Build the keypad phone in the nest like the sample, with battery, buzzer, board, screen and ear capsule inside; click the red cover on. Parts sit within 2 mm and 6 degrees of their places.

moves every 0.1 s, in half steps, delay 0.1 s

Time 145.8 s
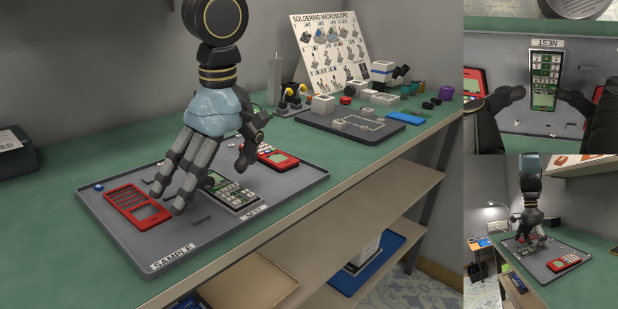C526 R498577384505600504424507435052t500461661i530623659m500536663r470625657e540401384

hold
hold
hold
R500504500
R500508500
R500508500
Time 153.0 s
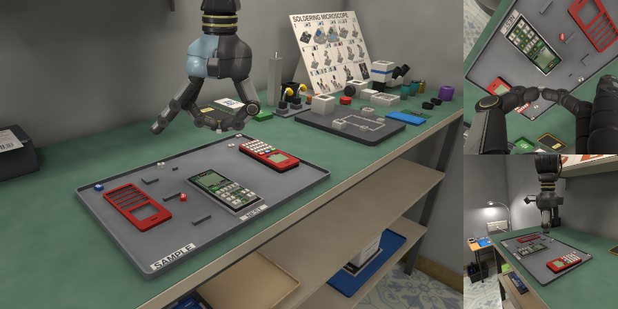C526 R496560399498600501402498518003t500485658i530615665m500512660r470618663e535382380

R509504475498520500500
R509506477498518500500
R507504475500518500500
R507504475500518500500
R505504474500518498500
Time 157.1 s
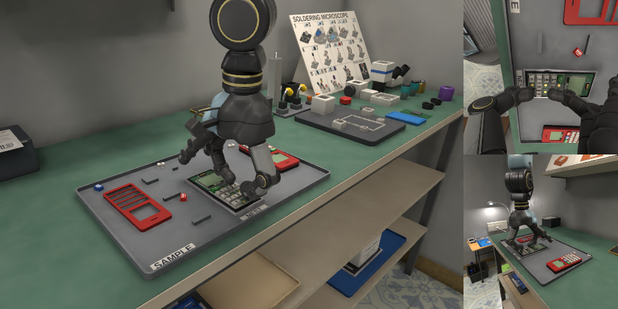C526 R504576376498600503437497578025t500475658i530624657m500523660r470624657e479395369

R498478566500546500500t500488504m500512504e599462534
R497484578500552500500t500491503e626472542
R498488582500554500500m500505503
R498492586498558502500e613498530
R495496592500562502500e602516526
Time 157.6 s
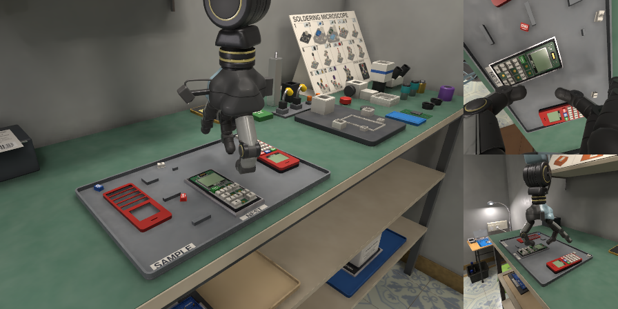C526 R503572395500600503477497597052t500462661i530624657m500537664r470624657e504388377

R496500596500566502500e578524520
R498500600500568500500e553530515
R494500600500566500500e535536512
R494504598502566500500e519536508
R496510596502566500500
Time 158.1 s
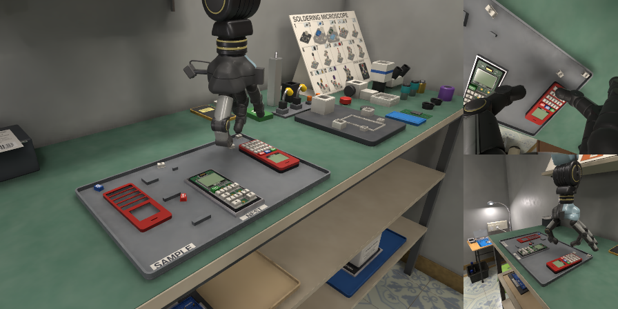C526 R502572422502600501539498592053t500461662i530624657m500537664r470624657e523394382

R497516592502562500500
R497520578502552500500
R496524552502534500500
R499524526502516500500
R499516508
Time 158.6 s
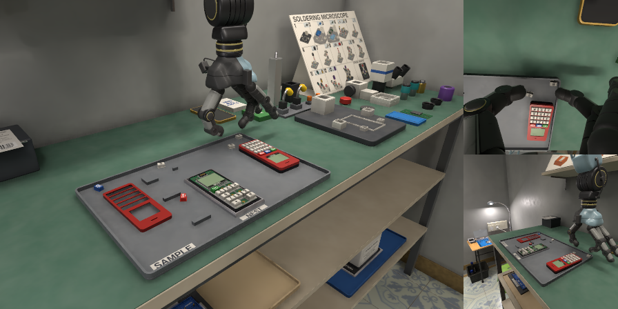C526 R501577441502600500576498565053t500461662i530624657m500537664r470624657e523408384

R500508502
hold
R500500498502500500500
hold
hold
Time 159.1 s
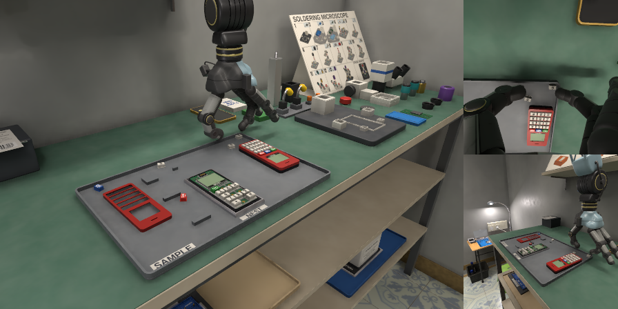C526 R501579442502600501577497564053t500461662i530624657m500537664r470624657e523411384

hold
R502508500
R502514498
R502514498
R500506500
R498502498
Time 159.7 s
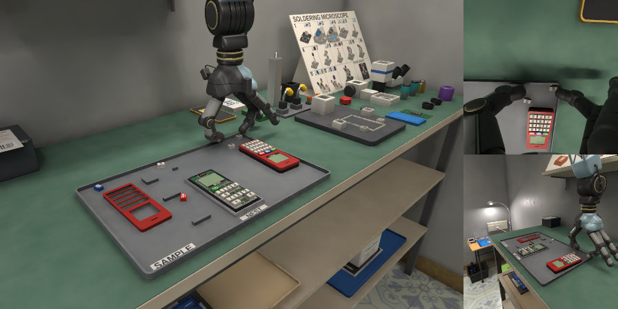C526 R502581442502600501577497564053t500461662i530624657m500537664r470624657e523413384

R495500495
R493500493
R489500491
R487500488
R487498488
